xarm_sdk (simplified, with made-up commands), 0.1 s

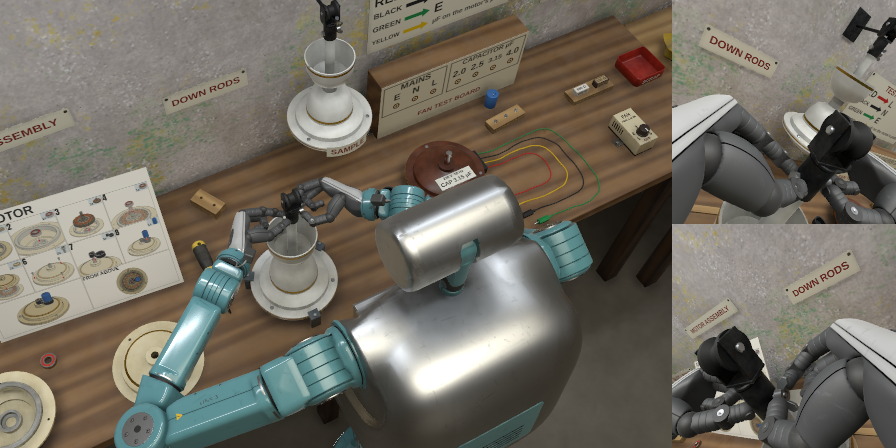R 410 106 1149, 0 97 -24, 100 0 0, 4, tips 18 32 106, 19 58 108, 7 44 67. L 410 141 1155, 5 -95 -30, -100 -6 0, 0, tips 15 -35 124, 16 -55 125, 7 -45 63. Base. Camera -373 444 2452, 47 -26 -84, -46 -89 1
right.set_servo_cartesian([409.9, 106.3, 1149.0, -179.1, -75.9, 89.2])
right.set_gripper_position(35)
right.move_thumb(18.2, 32.3, 106.3)
right.move_index(18.7, 58.2, 107.9)
right.move_middle(6.7, 44.3, 66.8)
left.set_servo_cartesian([409.6, 141.4, 1154.9, 179.1, -72.3, -85.9])
left.set_gripper_position(1)
left.move_thumb(15.4, -35.1, 123.7)
left.move_index(16.1, -55.4, 125.2)
left.move_middle(6.6, -44.9, 62.8)
base.move(0.0, 0.0, 0.0)

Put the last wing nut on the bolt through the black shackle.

right.set_gripper_position(76)
right.move_thumb(17.7, 27.8, 106.8)
right.move_index(18.2, 62.8, 107.9)
right.move_middle(6.7, 44.3, 67.4)
left.set_servo_cartesian([409.7, 141.1, 1154.9, 179.1, -72.3, -85.9])
left.set_gripper_position(0)
left.move_thumb(17.7, -48.3, 119.6)
left.move_index(18.0, -43.0, 120.5)
base.move(0.0, 0.1, 0.0)
